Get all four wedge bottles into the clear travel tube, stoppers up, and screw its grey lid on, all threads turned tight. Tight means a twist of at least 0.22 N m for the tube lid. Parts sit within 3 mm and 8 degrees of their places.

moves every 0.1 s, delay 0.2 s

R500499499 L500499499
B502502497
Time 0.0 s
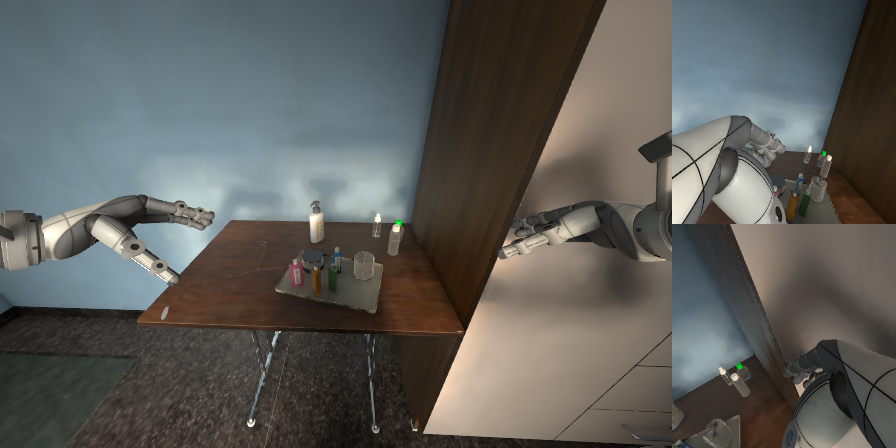C529 R574553330444564552574511567104t509490633i525612635m507613635r489613631e647574274 L443552326578560517503523403104t509510633i525388635m506387635r489387631e351576244

B507509490
L499500499 B513517481
B520526472
B527533463
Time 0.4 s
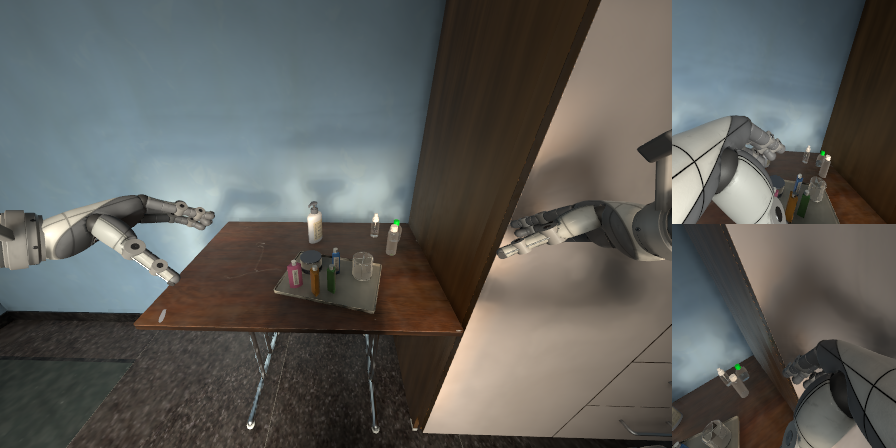C529 R574553330443564552573511567104t509490633i525612635m507613635r489613631e646574274 L443552326578561517503523403104t509510633i525388635m506387635r489387631e349576244

B532540455
B536545449
B540548445
B542550442
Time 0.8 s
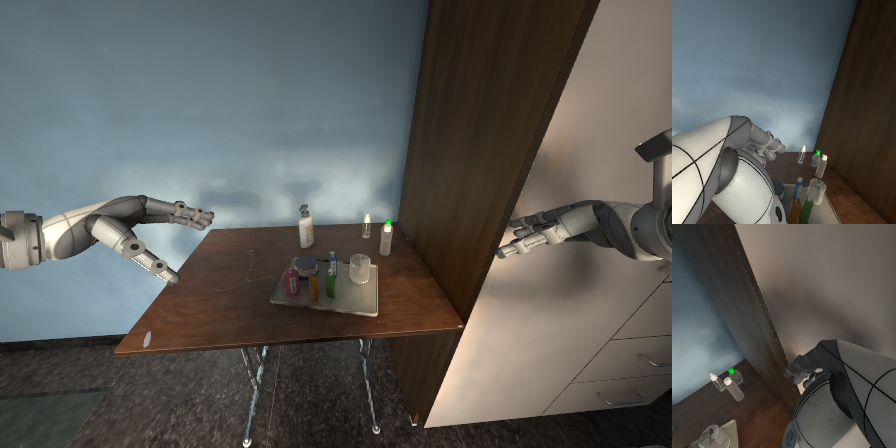C529 R574553330443564552574511567104t509490633i525612635m507613635r489613631e647574274 L443552326578560517504523403104t509510633i525388635m506387635r489387631e350576244

B543552440
B543551441
B542549443
B539547446
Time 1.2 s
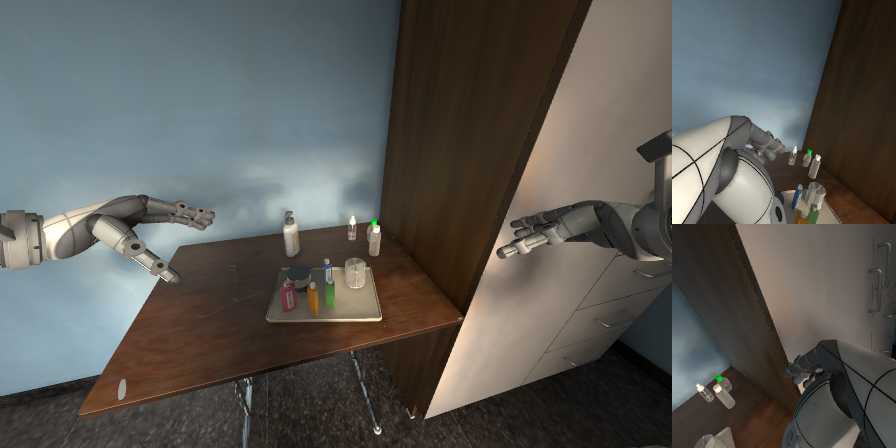C529 R575552330444564552574511567104t509490633i525612635m507613635r489613631e647574274 L443552326578560517503523403104t509510633i525388635m506387635r489387631e351576244

B534543451
B529536458
B524529467
B518522475
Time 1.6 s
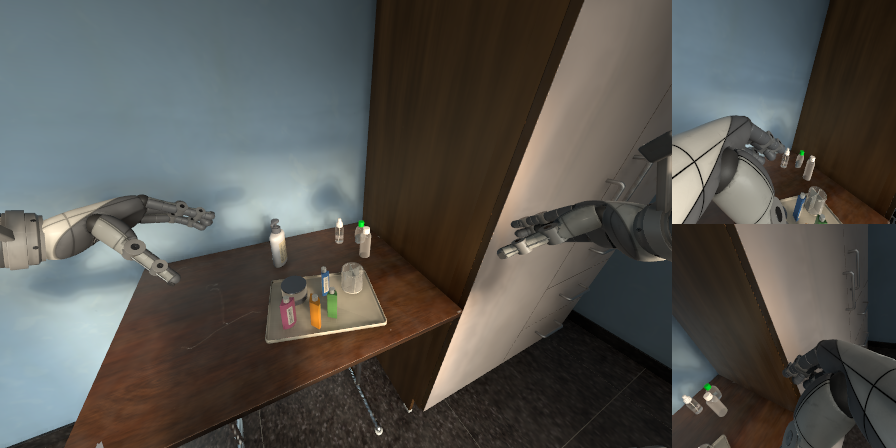C529 R575552330444564552574510567104t509490633i525612635m507613635r489613631e648574274 L443552326578560517503523403104t509510633i525388635m506387635r489387631e352576244

R502500499 B510514485
hold
hold
hold
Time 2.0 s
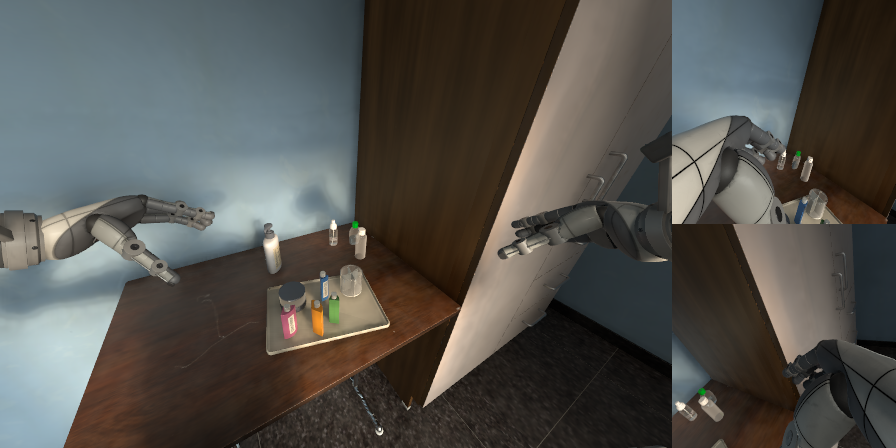C529 R575552329444564552574510567104t509490633i525612635m507613635r489613631e648574273 L443552326578560517503523403104t509510633i525388635m506387635r489387631e352576243

hold
hold
hold
hold
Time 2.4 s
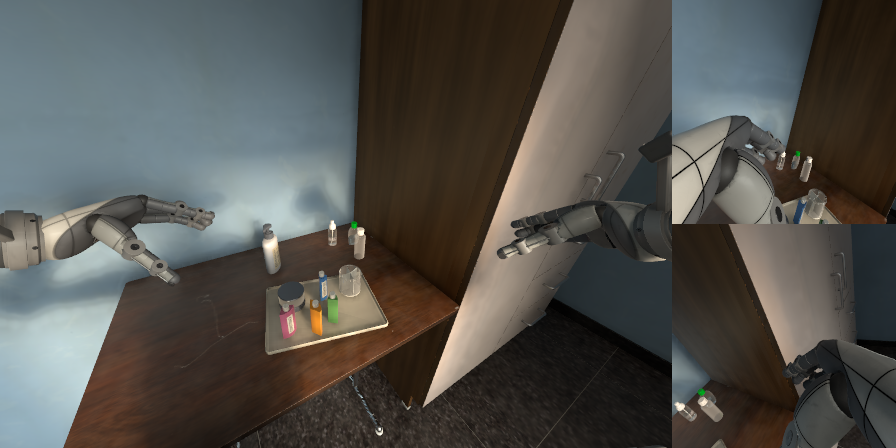C529 R574553330444564552574511567104t509490633i525612635m507613635r489613631e647574274 L443552326578560517503523403104t509510633i525388635m506387635r489387631e351576244

hold
hold
hold
hold
R500496499e500496500 L500496499e500497501
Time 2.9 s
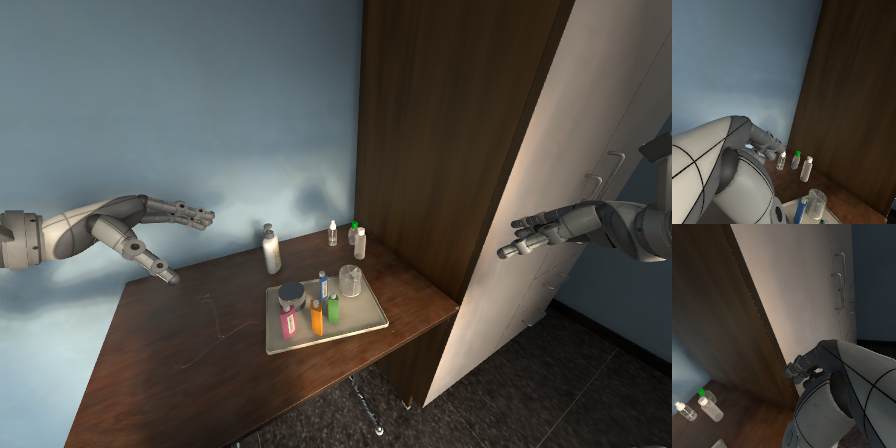C529 R574552330444564552574511567104t509490633i525612635m507613635r489613631e647574274 L443552326578560517503523403104t509510633i525388635m506387635r489387631e351576244

R500491498e500491500 L500491499e500492501
R500485498e500485500 L500485498e500487500
R500480499e500481501 L500481498e500483500
R500476499e500476502 L500476498e501480502
R499475499e500475502 L499475499e500478502
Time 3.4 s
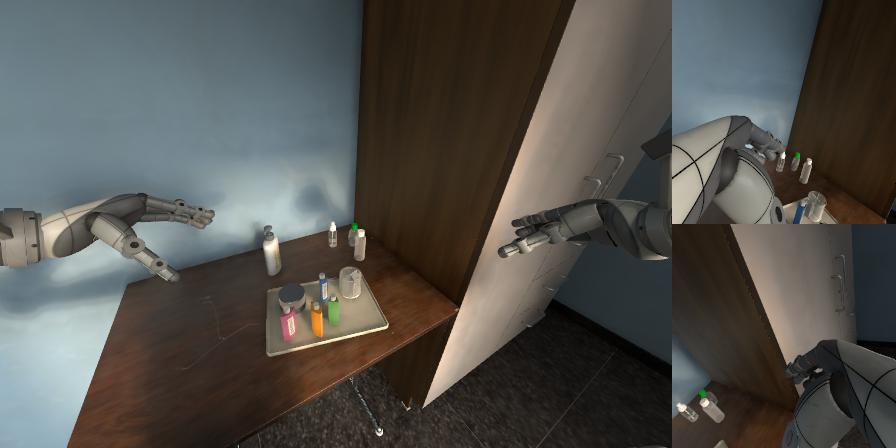C529 R575552330444564552574511567104t509490633i525612635m507613635r489613631e647572274 L443551326578560517503523403104t509510633i525388635m506387635r489387631e351574244

R499477498e500477501 L499477499e500479501
R500479498e500480500 L500480499e500480500
R500479499e500480500 L500479499e500480500
R500477499e500477500 L500477498e500479501
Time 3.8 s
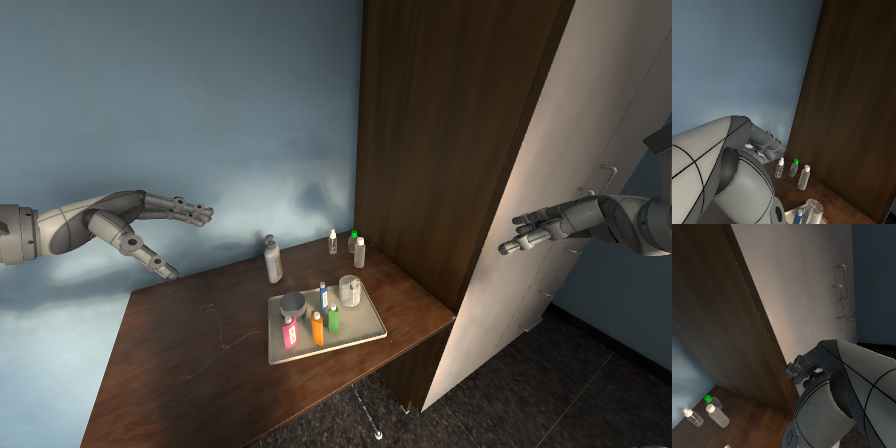C529 R574551329444564552574511567104t509490633i525612635m507613635r489613631e647571274 L443550326578560517503523403104t509510633i525388635m506387635r489387631e351574244

R500478498e500478500 L500478498e500480501
R500480498e500481500 L500480499e500482501
R499481499e500481500 L499481499e501482500
R499478499e500478501 L499478499e500480500
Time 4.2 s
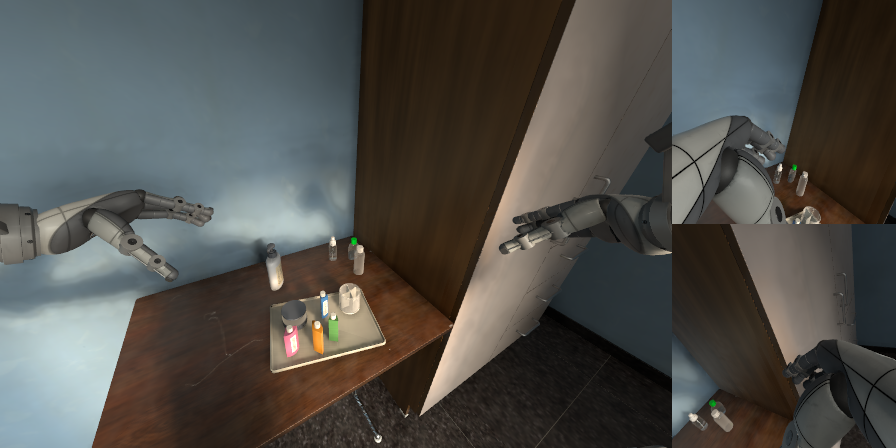C529 R575550330444564552574511567104t509490633i525612635m507613635r489613631e647571274 L443550326578560517503523403104t509510633i525388635m506387635r489387631e351573244

R500478498e500479500 L500478498e500479500
R500479498e500479500 L500479498e500480500
R500479499e500479500 L500479498e500481501
R500480499e500481500 L500481499e500482501
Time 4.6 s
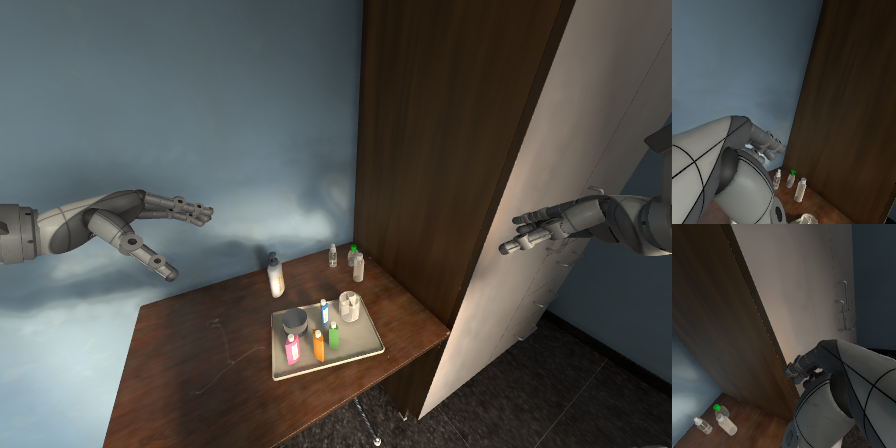C529 R575551329444564552574511567104t509490633i525612635m507613635r489613631e647571274 L443550326578560517503523403104t509510633i525388635m506387635r489387631e351574244

R500481498e500481500 L500481499e500482500
R499482498e500482500 L500482499e500483500
R499480498e500480500 L500480498e501482501
R500478499e500478500 L499478498e500480500
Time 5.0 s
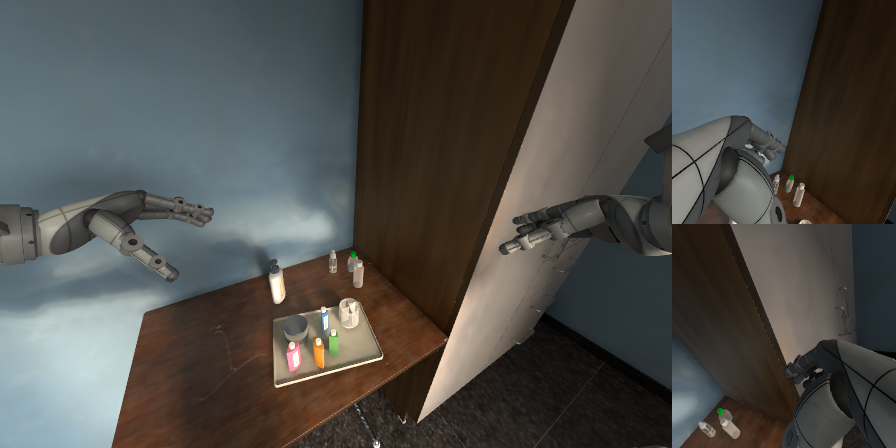C529 R575551329444564552574511567104t509490633i525612635m507613635r489613631e647571274 L443550326578560517503523403104t509510633i525388635m506387635r489387631e351573244

R500479499e500479500 L499479498e500480500
R500483498e500483499 L500483499e500483500
R500488498e500488498 L500488499e501488499
R500494499 Le500495498
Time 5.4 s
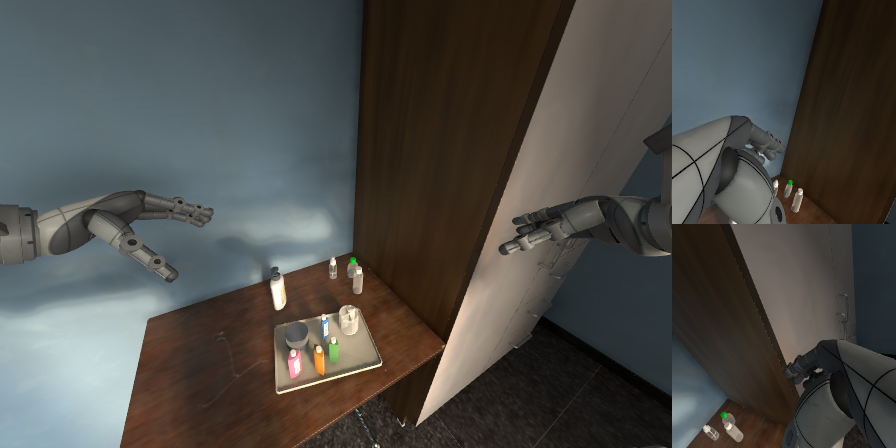C529 R574551330444564552574511567104t509490633i525612635m507613635r489613631e647572274 L443550326578560517503523403104t509510633i525388635m506387635r489387631e351574244

hold
hold
hold
hold
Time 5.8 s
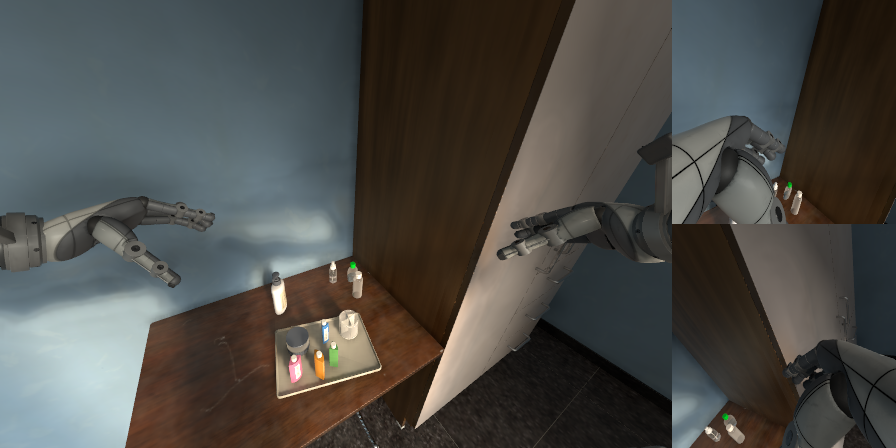C529 R575553330444564552574511567104t509490633i525612635m507613635r489613631e647574273 L443553326578560517504523403104t509510633i525388635m506387635r489387631e351576243

hold
Ri499500500m500496500
Ri497500500m499475496r499483501
Ri494500500m499446477r499454491
Ri493500499m500444458r500435460
Rm501466455r501452443
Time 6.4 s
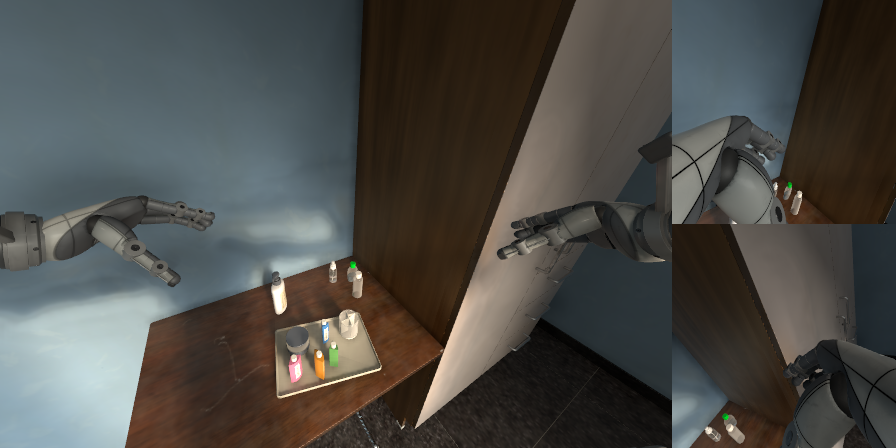C529 R575553330444564552574511567098t509490633i523612635m506595633r488602632e647574273 L443552326578560517503523403104t509510633i525388635m506387635r489387631e351576243

Rm501488473r502480454
Rm501497490
Rm500499493r501500494
hold
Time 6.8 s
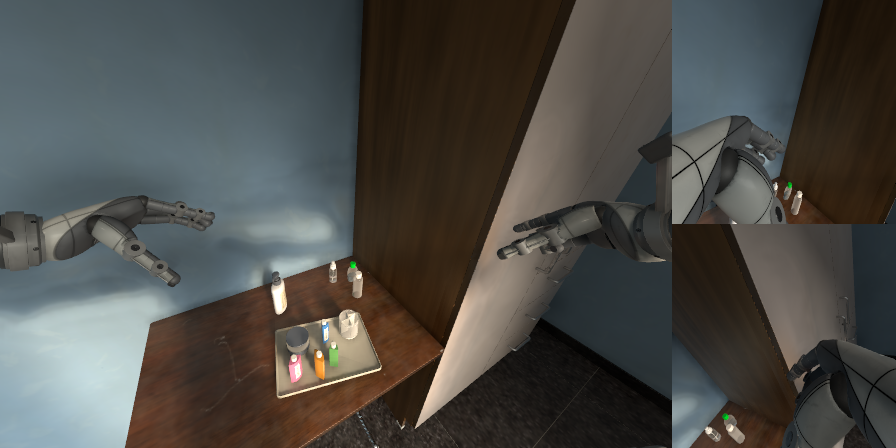C529 R575553330444564552574511567074t509490633i517612634m506548586r489543575e647574273 L443552326578560517503523403104t509510633i525388635m506387635r489387631e351576243

hold
hold
hold
hold
hold
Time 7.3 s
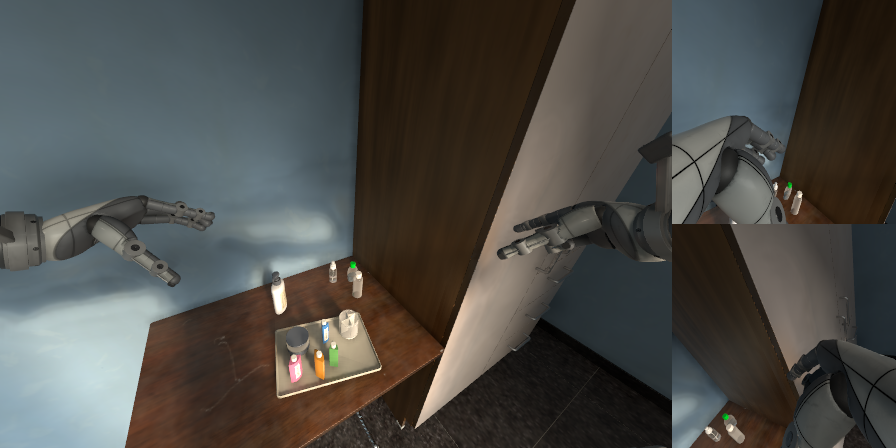C529 R575553330444564552574511567074t509490633i517612634m506547580r490543572e647574273 L443552326578560517503523403104t509510633i525388635m506387635r489387631e351576243

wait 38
R498509499495500508500t500503501i499495502e502505488 L500499499491496499500
R497520499489500516500t501506501i499490502e504511474 L501499500482491498500
R498525499487500520500t502509500i500487501e502516470 L502499502475486495500
R498525499486500521500t501510500i500489500e500523477 L501499503471482493500
R494528499483500525500t501510500i500491500e496532483 L500500504469479491500
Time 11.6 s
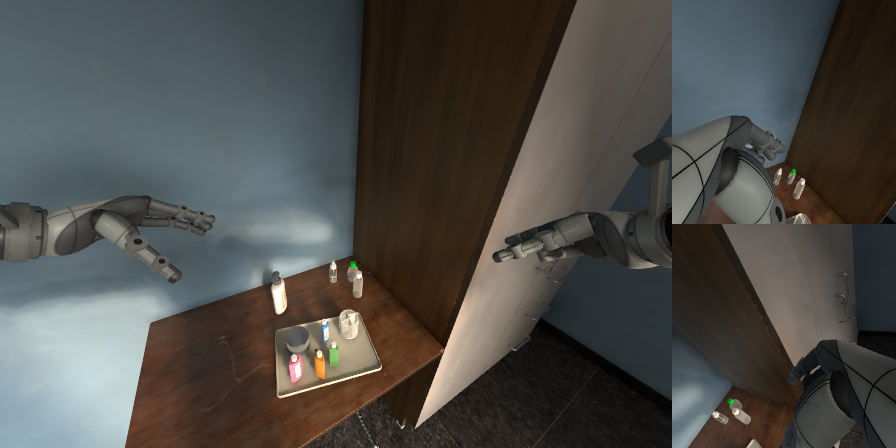C529 R573559330432558544570532564062t510496634i516602636m506547580r490543572e648579265 L444552326579560512516500401104t509510633i525388635m506387635r489387631e351567247

R488532499480500530500t502510500i500491500 L501501505469478489500
R483531498478499532500t502510500i500490500 L502502505470477487500
R480528496478498533500t502510500i500490500 L503504505471475487500
R478523495477498533500t502510500i500490500 L504505504472475487500
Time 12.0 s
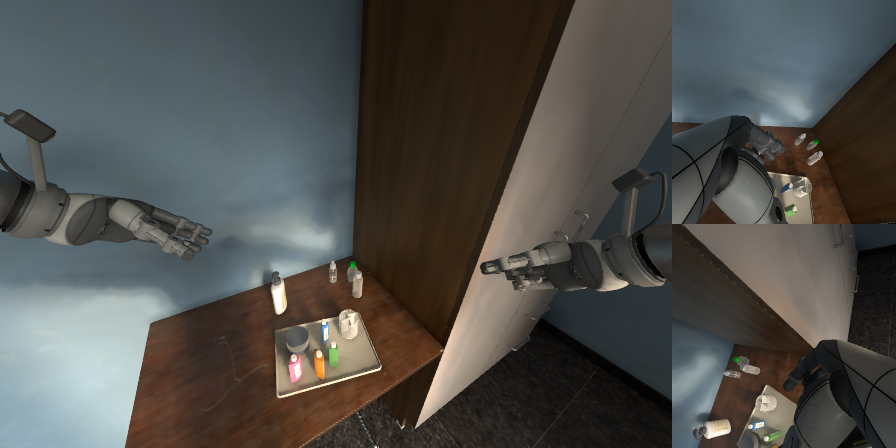C529 R567572329412535530546574549044t512509634i516590636m506547580r490543572e645594258 L444553329584552512541453422104t509510633i525388635m506387635r489387631e353556254

R476520495477497533500t502510500i500490500 L504507504473475486500
R475516496476496533500t501508500 L505510504473475486500
R474512497476496533500t501507500i500494499 L506512505472475486500
R475508497475495532500t501508500i500495499 L507514505472475486500
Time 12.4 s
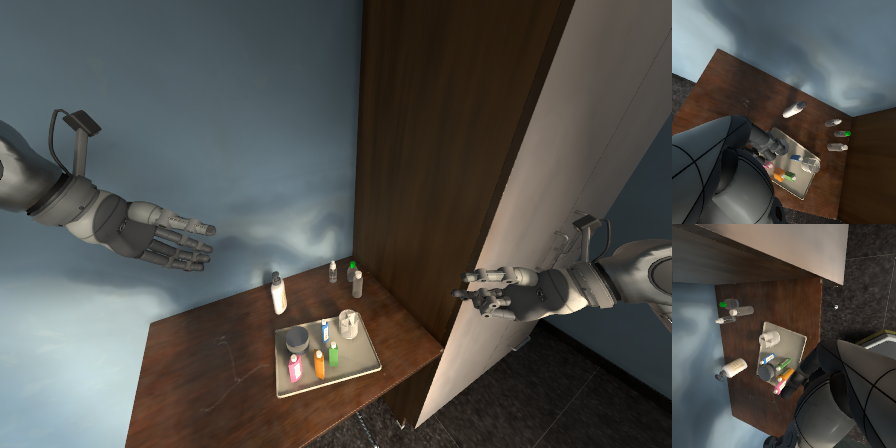C529 R557579328402496521501598519026t514521634i516578636m507547580r490543572e636612255 L446556332587543525549419467104t509510633i525388635m506387635r489387631e356552261

R475504498475494532500t500505499i501489498r500500498 L507515504472474487500
R476501499475493532500t500499500i500500501r500500499 L507517503472474488500
R477498501475493531500t500500501i500500501 L506518503472475488500
R479496503474492530500t500503500i500498500 L507519503472475488500
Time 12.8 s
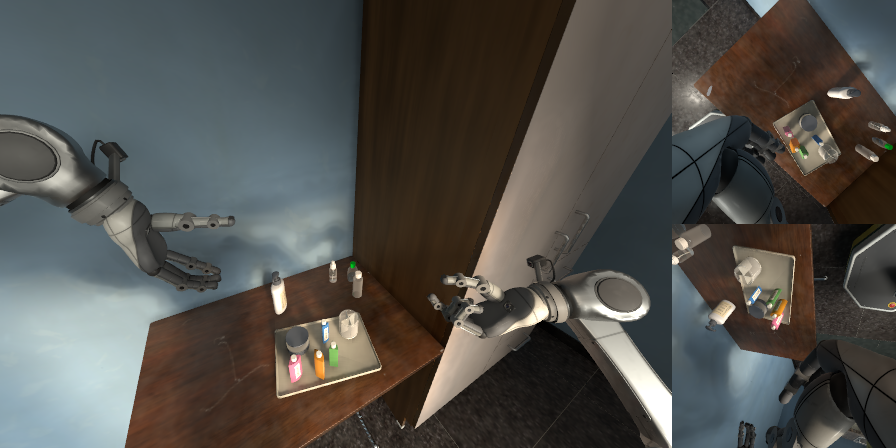C529 R547580327412458522454587482016t515527634i517570635m507547580r490543571e623629255 L450562335582540541534408521104t509510633i525388635m506387635r489387631e360553268

R482494505474490530500t502517496i502483495m500500498r499500498 L507520503472475488500
R484493507473489530500t500502500i499501500m500500501r499500500 L507520503472476489500
R486494509473489528500r500500501 L506520502472477490500
R488494510475489526500 L505518501474478491500
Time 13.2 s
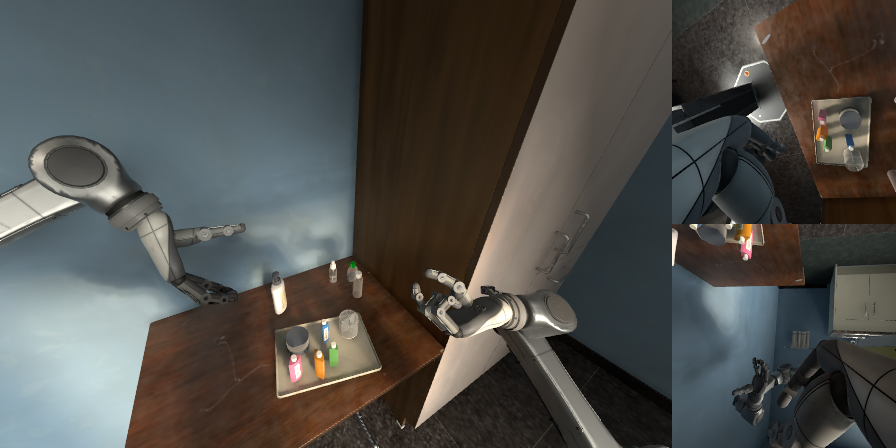C529 R540577331433434534428545446003t516536632i518563633m507547579r489543570e607642256 L453571337572546551503424565104t509510633i525388635m506387635r489387631e364557273

R491495510478490523500 L505516501477480493500
R493496510481491519500i500501500 L504514501480483494500
R495497508485492515500 L504512501484487495500
R497498505491495508500 L502506499491493497500
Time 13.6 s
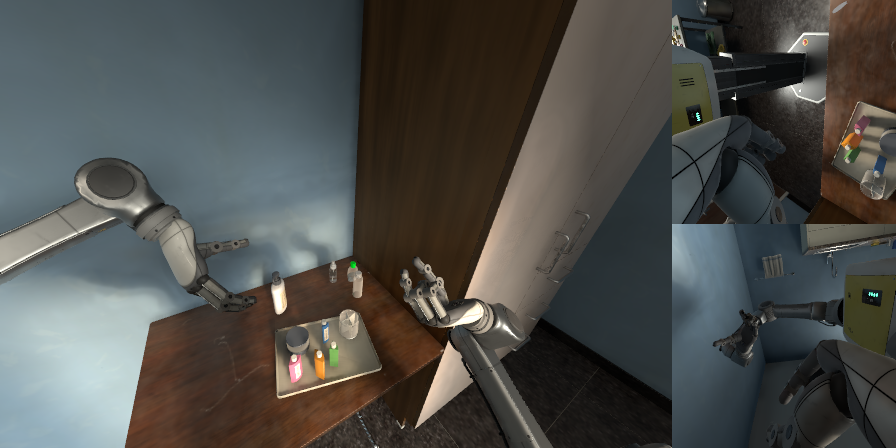C529 R537575336451428549431498428015t515529634i516572636m507547581r489543571e593650256 L454579338562558553473453584104t509510633i525388635m506387635r489387631e366562275

R499499501497499503500 L501501499
hold
hold
hold
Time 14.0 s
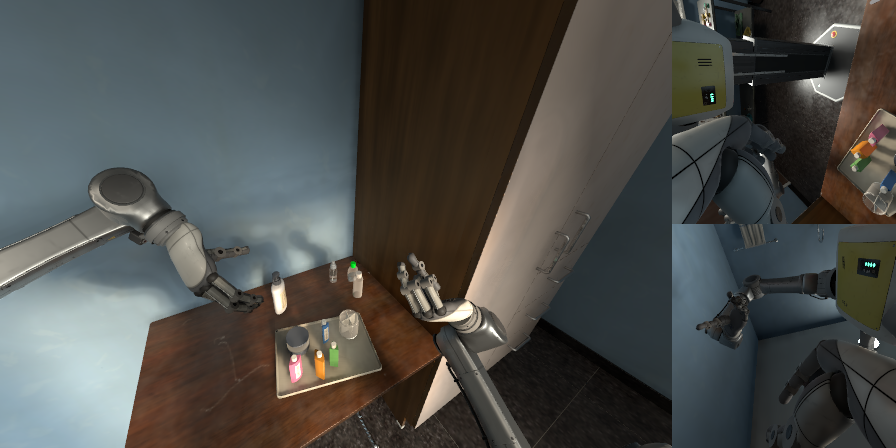C529 R536574338455428553435486425015t515529634i517572635m507547581r489543571e589651256 L455581339560561552466461586104t509510633i525388635m506387635r489387631e366564275

hold
R500499498 L499499498
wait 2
R500499498
hold
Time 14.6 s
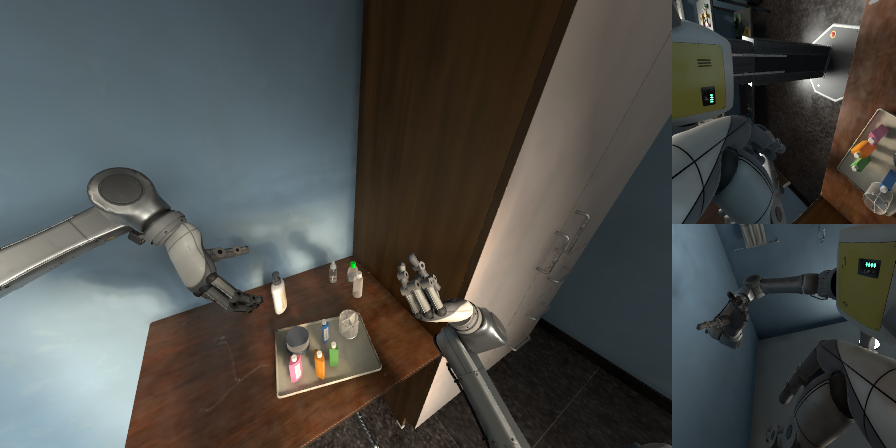C529 R536574338455428553435487426015t515529634i517572635m507547581r489543571e589651256 L455581338560561552467460586104t509510633i525388635m506387635r489387631e366564275

hold
R498499505493496506500 L502505500492493498500
R496499511485491513500 L503510501484487496500
R494500517479488518500 L503515502479483494500
R492502521476486520500 L503517503476481493500
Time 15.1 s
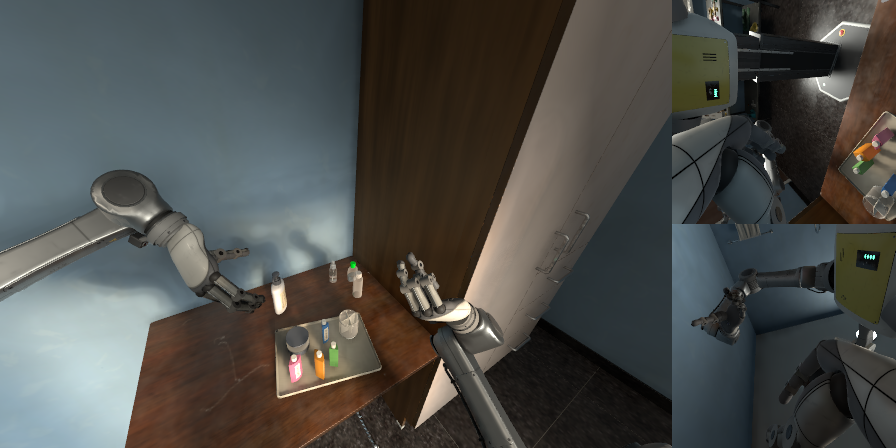C529 R535574341458430557441473424015t515529634i517572635m507547581r489543571e586652256 L455584339557565550458471586104t509510633i525388635m506387635r489387631e366565276

R491505524473484521500 L503519504473479493500
R491508527471482522500e481505501 L503520504471477493500
R491511529471482521500e495501502 L503521506470476493500
R490515530470482519500e494501502 L502522507470476493500
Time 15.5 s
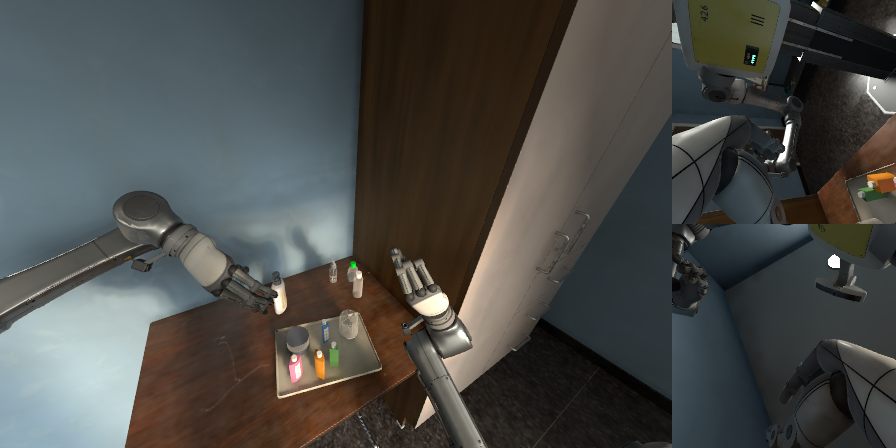C529 R532577352462443573474431433015t515529634i517572635m507547581r489543571e575655256 L457592340550578538431509572104t509510633i525388635m506387635r489387631e368571276

R488519530469481517500 L500523509470476493500
R487522529469481516500 L498524510470476493500
R486525528469482514500 L497524511470476493500
R485528526469482512500 L495526512470475493500
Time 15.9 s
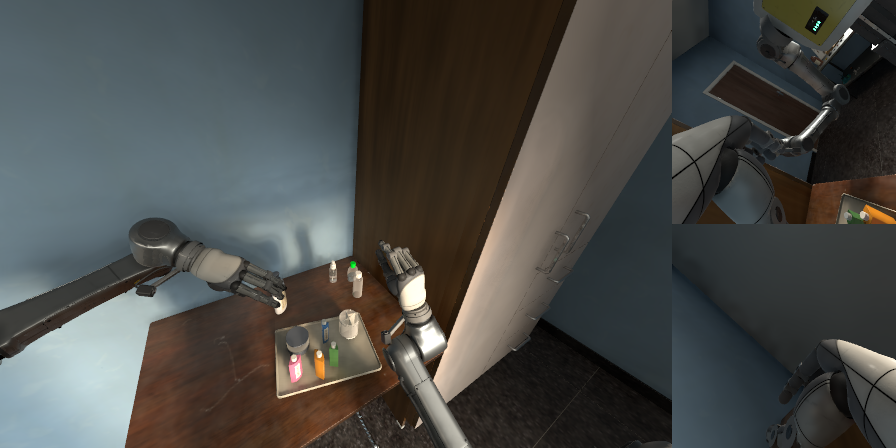C529 R527586366452466581511406468015t515529634i517572635m507547581r489543571e571656257 L457603344548586517415542531104t509510633i525388635m506387635r489387631e368579275

R485531524468482510500 L493527512471475493500
R486533521467482508500 L491529513471475493500
R488536517467482505500 L489529514472476493500
R490538513466483502500 L487531514472476493500
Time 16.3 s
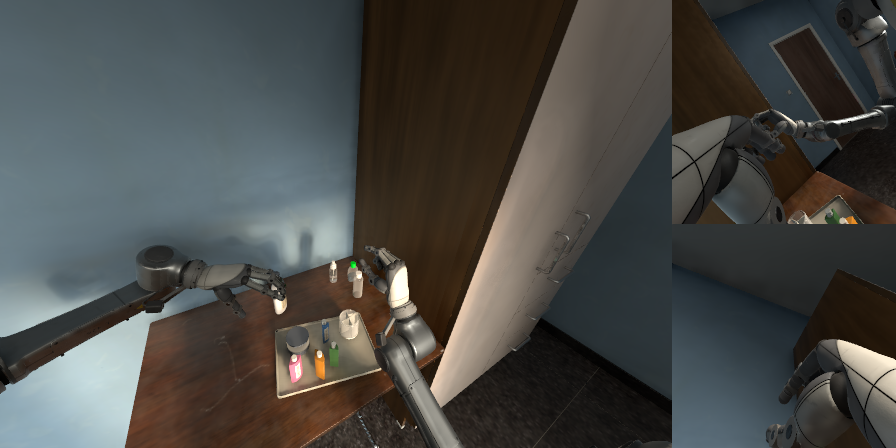C529 R519600377434494574529406518015t515529634i517572635m507547581r489543571e570656258 L454615349555584496418553477104t509510633i525388635m506387635r489387631e368586272

R494540508465484499500 L485533513473475494500
R498541502465485497500 L483534513474475494500
R504541495465486493500 L480534512475476494500
R511539490466487490500 L479533511478477495500
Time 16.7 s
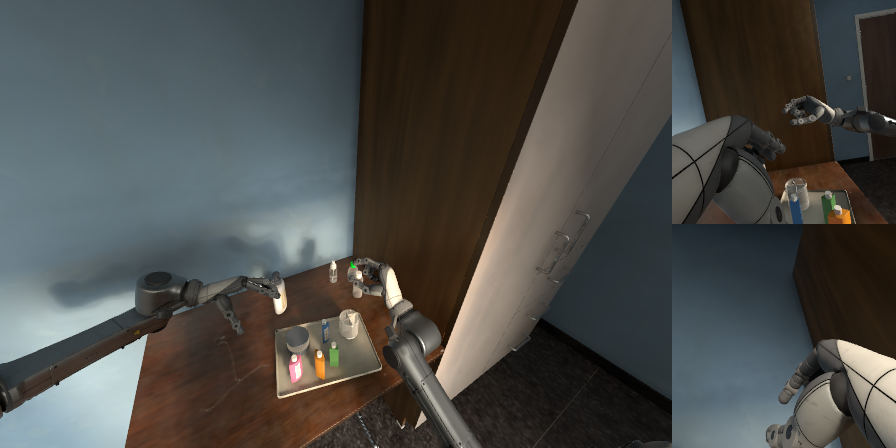C529 R515619380418525551520429567015t515529634i517572635m507547581r489543571e581654261 L448629355566573485440540431104t509510633i525388635m506387635r489387631e368592268

R519535485468488487500 L480530508481480496500
R524531480469489484500 L482526505485483497500
R527523478473491483500 L483523504487485497500
R528516478478493483500 L484522503488486497500
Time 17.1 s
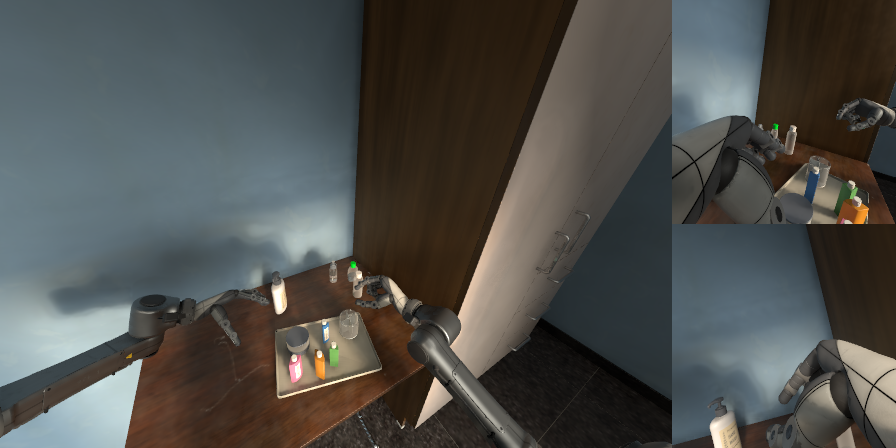C529 R521636373418556516496468595015t515529634i517572635m507547581r489543571e605642266 L440642359576563485467518408104t509510633i525388635m506387635r489387631e367595264

R526511480482494484500 L484522503488486497500
R522507483486495487500 L485521503489487498500
R513503490493497492500 L491512502494492499500
R505500496498499497500 L497504500
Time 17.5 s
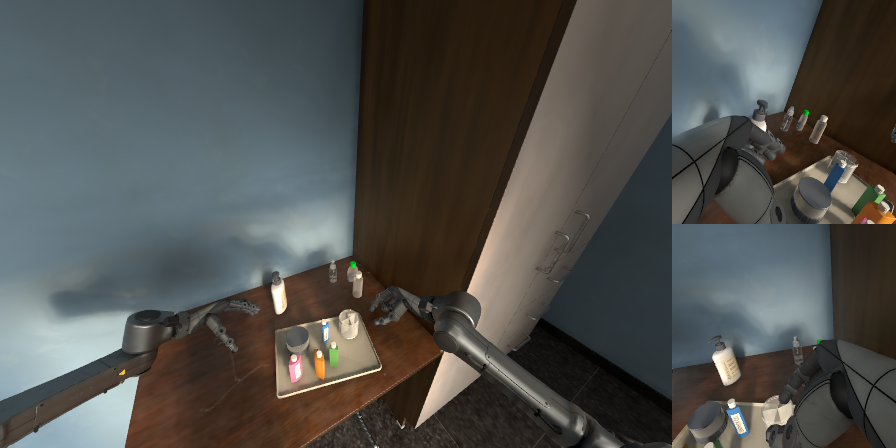C529 R533643363432573491484497599015t515529634i517572635m507547581r489543571e622627272 L433651361581557490487502401104t509510633i525388635m506387635r489387631e367597262

hold
hold
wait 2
L500498498
L501498498
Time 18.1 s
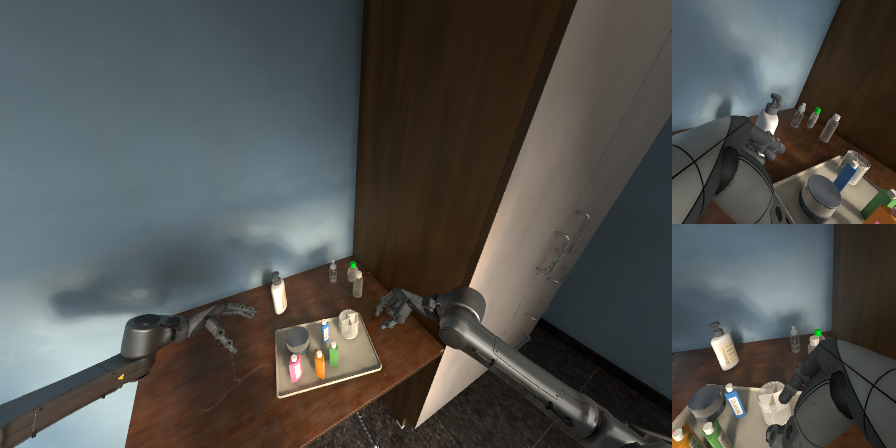C529 R534643362434574489484500599015t515529634i517572635m507547581r489543571e623625272 L432652362581557491489500401104t509510633i525388635m506387635r489387631e367598262

hold
L500499499499500500500
hold
hold
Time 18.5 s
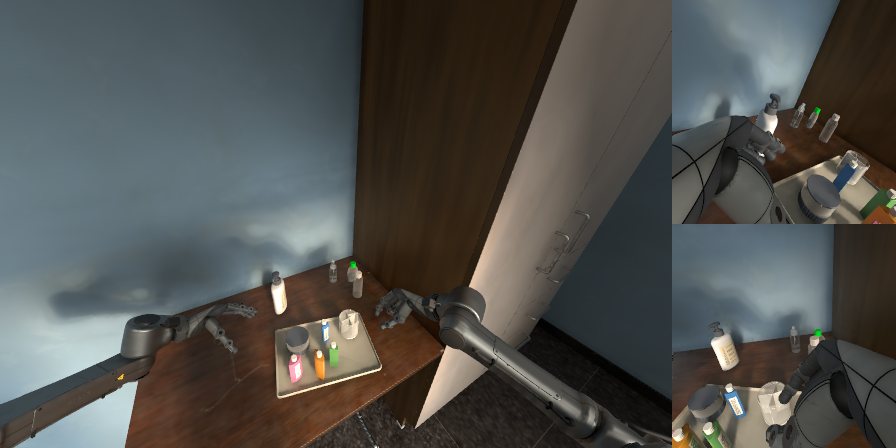C529 R534643362434574489484500599015t515529634i517572635m507547581r489543571e623625272 L433652361581557491489500401104t509510633i525388635m506387635r489387631e366597262

R486500498500496500500
R470502496500490500500
R457504495500483499500
R449505495500477499500
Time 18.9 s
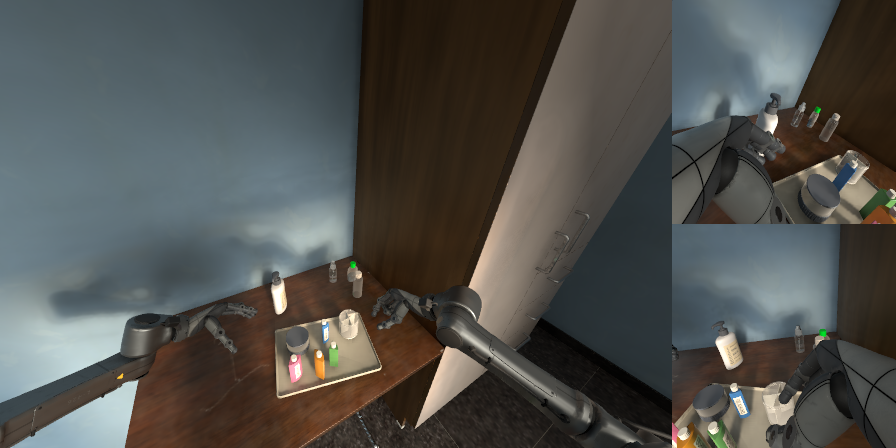C529 R528644362435574485477500597015t515529634i517572635m507547581r489543571e621626277 L432652362581557491489500401104t509510633i525388635m506387635r489387631e366597262

R446506495500473500500
R447507495500471500500e470493554
R448507494501470500500e462495553
R447507494501471500500e454497551
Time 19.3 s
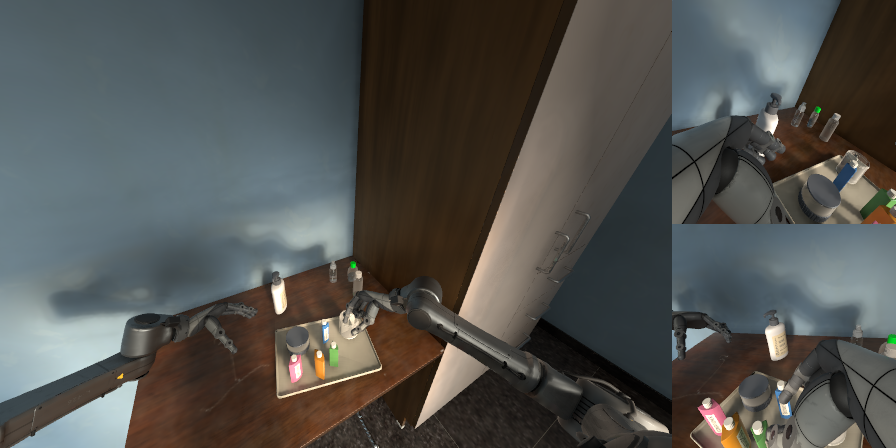C529 R506648359446575461443500582015t515529634i517572635m507547581r489543571e613623297 L433652361581557491489499401104t509510633i525388635m506387635r489387631e366597262

R446508494501473500500e447499547
R447509494501475500500
R456508494501482500500
R468506495501489500500
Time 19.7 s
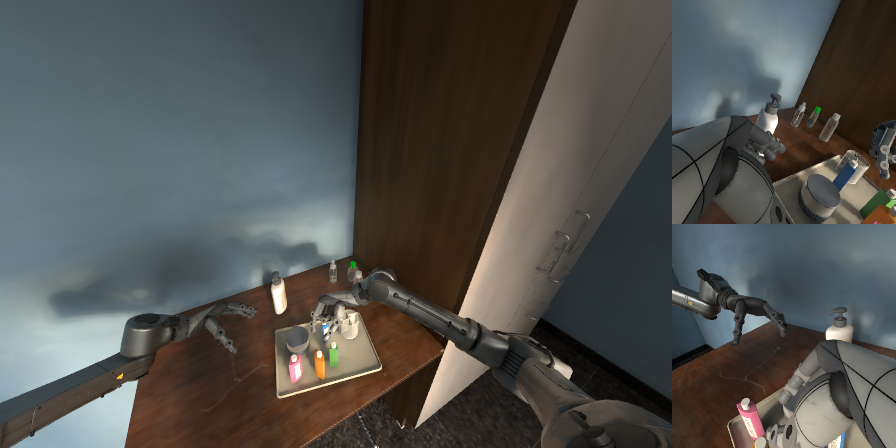C529 R484652356466575444415500552015t515529634i517572635m507547581r489543571e592622317 L433652361581557491489500401104t509510633i525388635m506387635r489387631e366597262

R484503496501495500500
hold
hold
L501499499
